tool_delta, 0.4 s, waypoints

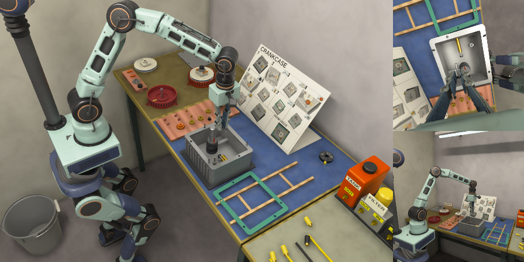R 96 883 947, 0 100 0, -86 0 -51, 13. Base. Camera 1061, 0 70 72, 100 0 0

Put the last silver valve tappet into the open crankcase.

R523502568501501500495
